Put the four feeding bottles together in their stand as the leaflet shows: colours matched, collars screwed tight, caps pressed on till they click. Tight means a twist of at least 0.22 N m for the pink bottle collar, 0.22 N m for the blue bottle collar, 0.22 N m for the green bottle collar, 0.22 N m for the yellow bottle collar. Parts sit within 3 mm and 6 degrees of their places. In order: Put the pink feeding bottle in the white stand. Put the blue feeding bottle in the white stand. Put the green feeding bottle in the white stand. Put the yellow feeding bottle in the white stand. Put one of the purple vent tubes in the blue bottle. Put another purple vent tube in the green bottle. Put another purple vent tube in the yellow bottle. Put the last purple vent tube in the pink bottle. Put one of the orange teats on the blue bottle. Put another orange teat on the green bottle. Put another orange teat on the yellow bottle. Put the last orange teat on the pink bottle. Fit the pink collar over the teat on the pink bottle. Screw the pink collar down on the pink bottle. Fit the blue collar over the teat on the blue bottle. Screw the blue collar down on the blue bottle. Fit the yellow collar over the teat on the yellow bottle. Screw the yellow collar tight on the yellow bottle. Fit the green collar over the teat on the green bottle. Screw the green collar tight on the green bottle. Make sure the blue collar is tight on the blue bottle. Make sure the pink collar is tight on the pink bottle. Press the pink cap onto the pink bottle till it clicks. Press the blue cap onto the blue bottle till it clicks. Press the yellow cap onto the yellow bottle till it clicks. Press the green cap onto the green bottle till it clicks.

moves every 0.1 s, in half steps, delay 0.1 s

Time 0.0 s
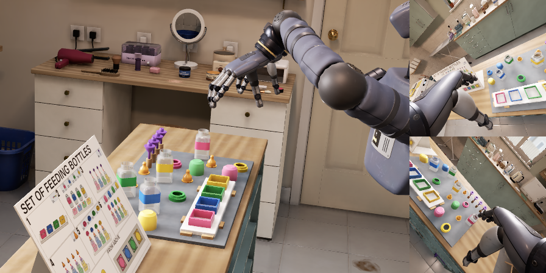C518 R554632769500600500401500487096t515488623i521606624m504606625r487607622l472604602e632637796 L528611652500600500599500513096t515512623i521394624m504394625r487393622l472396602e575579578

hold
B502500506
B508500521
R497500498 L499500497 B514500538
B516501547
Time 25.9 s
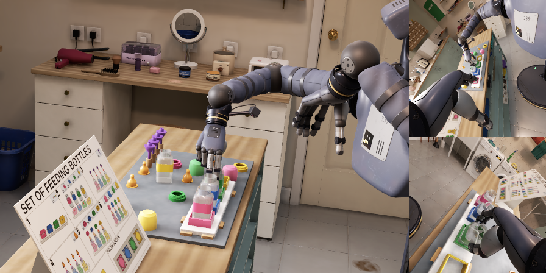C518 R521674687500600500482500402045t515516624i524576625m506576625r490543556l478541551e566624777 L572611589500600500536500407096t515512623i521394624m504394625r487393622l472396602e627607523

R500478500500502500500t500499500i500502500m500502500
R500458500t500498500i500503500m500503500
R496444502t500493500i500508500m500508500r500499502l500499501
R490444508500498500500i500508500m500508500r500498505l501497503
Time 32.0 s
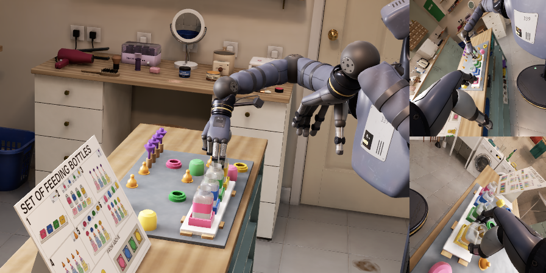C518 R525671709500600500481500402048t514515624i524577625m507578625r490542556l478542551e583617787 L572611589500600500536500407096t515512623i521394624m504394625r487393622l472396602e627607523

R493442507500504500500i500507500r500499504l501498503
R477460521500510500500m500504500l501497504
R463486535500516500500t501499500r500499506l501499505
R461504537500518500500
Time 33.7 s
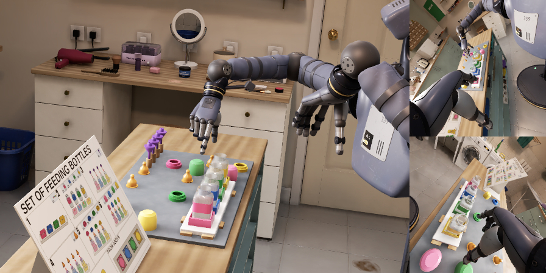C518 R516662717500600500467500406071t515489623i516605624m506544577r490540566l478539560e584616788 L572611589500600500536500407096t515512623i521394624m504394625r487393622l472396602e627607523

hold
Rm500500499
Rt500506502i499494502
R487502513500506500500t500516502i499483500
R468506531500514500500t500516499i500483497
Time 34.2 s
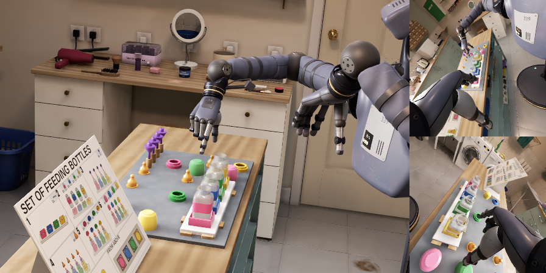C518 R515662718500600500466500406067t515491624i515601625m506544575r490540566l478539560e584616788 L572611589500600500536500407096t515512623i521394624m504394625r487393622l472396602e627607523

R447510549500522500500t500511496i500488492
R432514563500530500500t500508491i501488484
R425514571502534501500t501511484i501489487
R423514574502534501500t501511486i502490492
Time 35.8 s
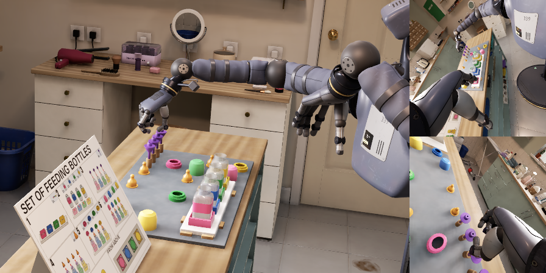C518 R473670758500600501417500445009t517529605i518562606m506544573r490540565l479539559e570621780 L572611589500600500536500407096t515512623i521394624m504394625r487393622l472396602e627607523

R500522500l500500501
R501530498
R500532500499500502500
R502524501
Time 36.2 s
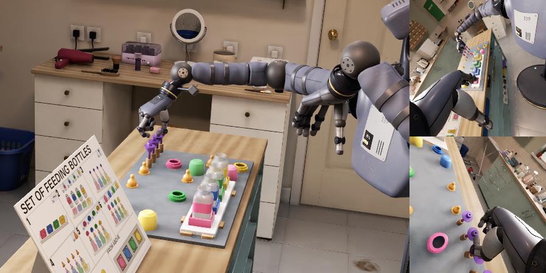C518 R473675758500600501417500445012t517528607i517566608m506544574r490540566l479539560e570622780 L572611589500600500536500407096t515512623i521394624m504394625r487393622l472396602e627607523

hold
hold
Rt501500500
Rt501503500i500498501
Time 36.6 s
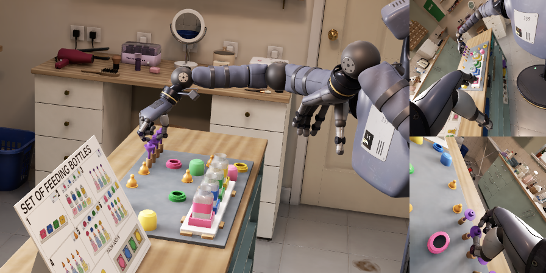C518 R473677758499600500417499445012t517528606i517566607m506544574r490540566l479539560e570622780 L572611589499600500536500407096t515512623i521394624m504394625r487393622l472396602e627607523

R500500500t501505500i501496501
R500498500i500496500
Rt500503500i501495500
Ri500495500
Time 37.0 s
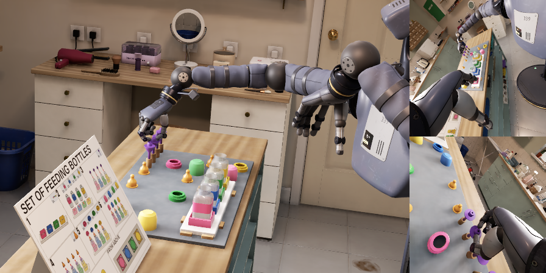C518 R473677758499600500417500445006t518532606i518562608m506544574r490540566l479539560e570622780 L572611589500600500536500407096t515512623i521394624m504394625r487393622l472396602e627607523

Rt500501500i501495500
Rt500498499i500499499r500500499
Rt500502498i500498498m500500498r500500497l500500498
Rm500500497
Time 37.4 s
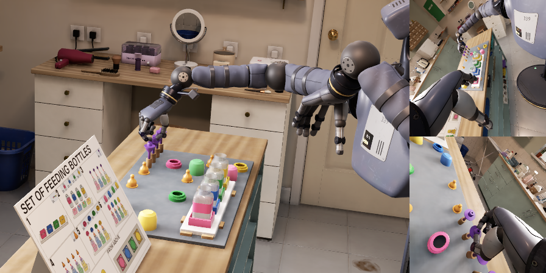C518 R473677758499600500417500445005t518531606i518559608m506544574r490540566l479539560e570622780 L572611589500600500536500407096t515512623i521394624m504394625r487393622l472396602e627607523

R500498500t500504499i500497499m500500497r500500497l501500497
R500492500m500500497r500500497
R500484500m500500497r500500497l501501498
R500478500t501503499i501496499m500500497r500500497l500500498
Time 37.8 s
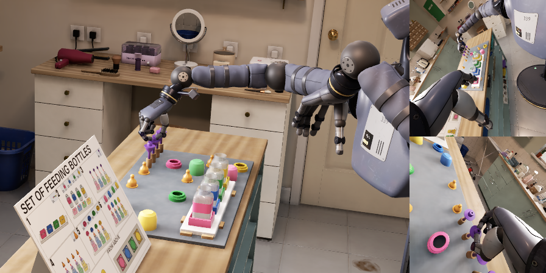C518 R473676758500600500417500445003t518533606i518559607m507544570r490540562l479539556e570622780 L572611589500600500536500407096t515512623i521394624m504394625r487393622l472396602e627607523

R500474500m500500497r500500497l500500498
R500470500
R501466498m500500497r500501498l500501498
R503458495
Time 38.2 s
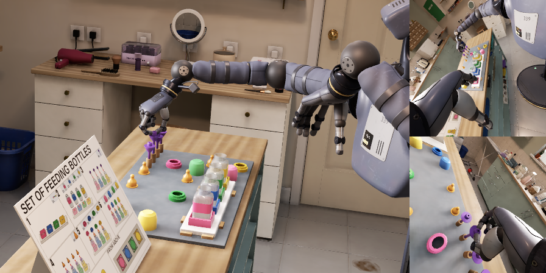C518 R473670758499600500417500445003t518533606i519559608m507544567r490540559l479540554e571621781 L572611589500600500536500407096t515512623i521394624m504394625r487393622l472396602e627607523

R507448490
R517448466m500501499r500502499l500501499
R529452438
R539466418
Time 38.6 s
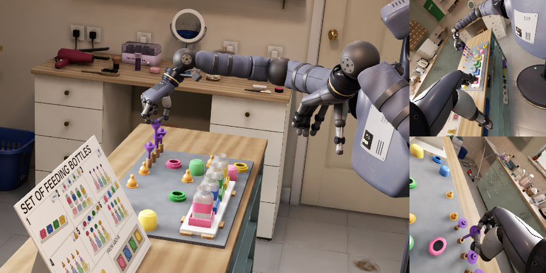C518 R476659752499600500417500445003t518533606i519559608m507545564r490542557l478541552e573618782 L572611589500600500536500407096t515512623i521394624m504394625r487393622l472396602e627607523

R544480407e515490510
R546488404e507492504
R545488403e497492501
R545490403e492498495
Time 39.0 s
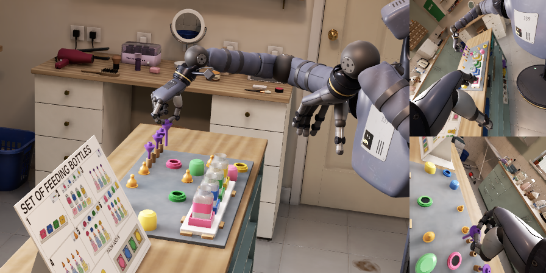C518 R486655732499600501417500445004t518533606i519559608m507545564r490542557l478541552e574616783 L572611589500600500536500407096t515512623i521394624m504394625r487393622l472396602e627607523

R545488403498502499500
R547490402
R546488404
R545488403
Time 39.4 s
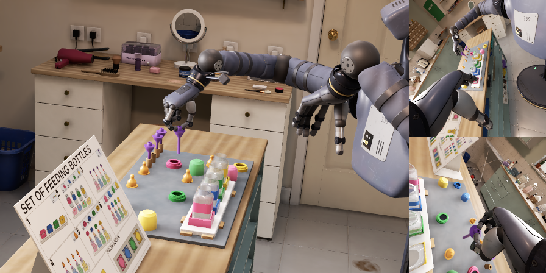C518 R496652710500600500416500445004t518533606i519559608m507545564r490542557l478541552e570617780 L572611589500600500536500407096t515512623i521394624m504394625r487393622l472396602e627607523

R545488403
R546488404
R546488404e447496453
R545488405e446494451
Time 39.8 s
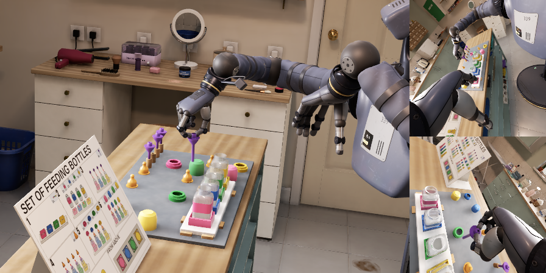C518 R506650689500600500416500445004t518533606i519559608m507545564r490542557l478541552e559618772 L572611589500600500536500407096t515512623i521394624m504394625r487393622l472396602e627607523

R545488405e442496438
R538492420e450498441
R527494441
R515496469
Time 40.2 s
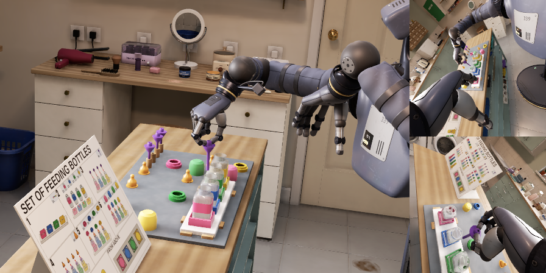C518 R515648670500600500416500445004t518533606i519559608m507545564r490542557l478541552e549617760 L572611589500600500536500407096t515512623i521394624m504394625r487393622l472396602e627607523

R507498490
hold
hold
R498520503
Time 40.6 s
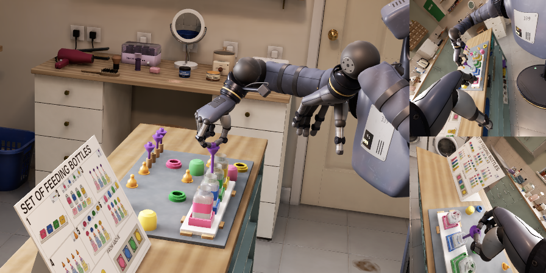C518 R516647667500600500416500445004t518533606i519559608m507545564r490542557l478541552e548617759 L572611589500600500536500407096t515512623i521394624m504394625r487393622l472396602e627607523

R498544506
R499566504
R499578502
R500568500
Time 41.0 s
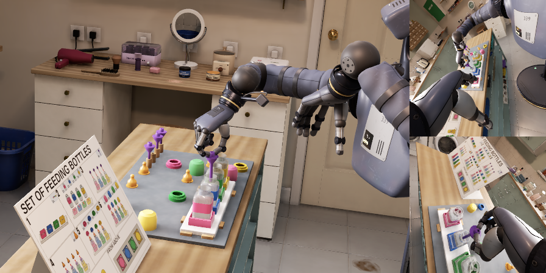C518 R516658668500600500416500445004t518533606i519559608m507545564r490542557l478541552e550623761 L572611589500600500536500407096t515512623i521394624m504394625r487393622l472396602e627607523

R500550500t500502499
R500524500t500501500i500499500
Rt500499500i500501500
Rt500498500i500502500
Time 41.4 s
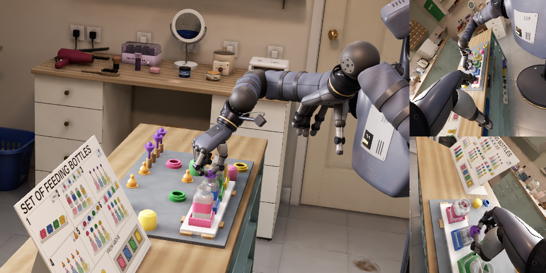C518 R516667668500600500416500445004t518533607i519559608m507545564r490542557l478541552e550626761 L572611589500600500536500407096t515512623i521394624m504394625r487393622l472396602e627607523

Rt500496500i500503499
R500500500500498500500t500495500i500504500
Rt499496500i499506500m500499504r500499504l500500502
Rm500499507l501498505
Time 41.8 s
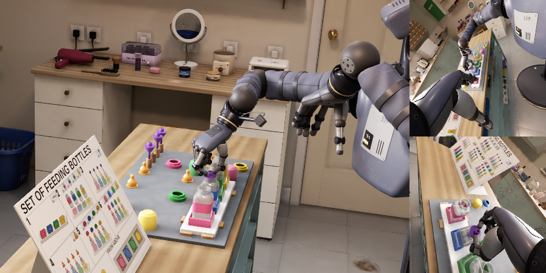C518 R516667668500600500417500445011t518528606i519563608m507545564r490542557l478541552e551626761 L572611589500600500536500407096t515512623i521394624m504394625r487393622l472396602e627607523

R500496500t499500500m500499507l500499504
R498480503m500500505r500500502l500500503
R495466511i500499500m500500504r500499505l501499504
R480474537r500500502l500500502e519478526
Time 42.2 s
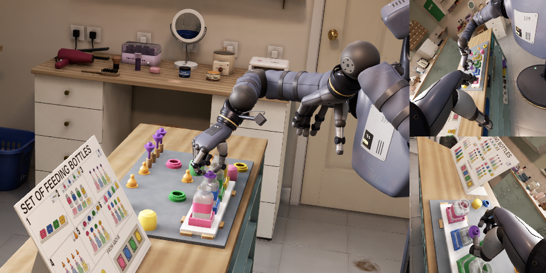C518 R515664669500600500417500445013t517527606i518567608m507544573r490541562l478540557e551624762 L572611589500600500536500407096t515512623i521394624m504394625r487393622l472396602e627607523

R462490566500498500500r500500502l500500501
R451502585r500500502l500500501
R449510593500498500500r500499502l501499501
R445514595500496500500
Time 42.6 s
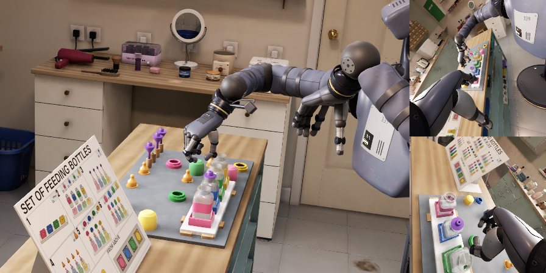C518 R507663684500600500417500444012t517527606i518566608m507544574r490541566l478540559e560621773 L572611589500600500536500407096t515512623i521394624m504394625r487393622l472396602e627607523

R446512594500496500500
R446512594
R445512595500498500500
R445514595500496500500
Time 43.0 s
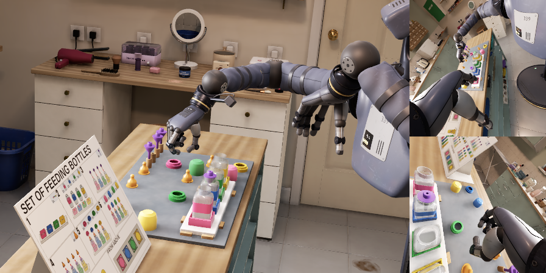C518 R494665704500600500419500442012t517527606i518566608m507544575r490540566l479539560e568620779 L572611589500600500536500407096t515512623i521394624m504394625r487393622l472396602e627607523

R445512595
R446512594502498501500e508496505
R446512594502496501500e500496500
R446512594
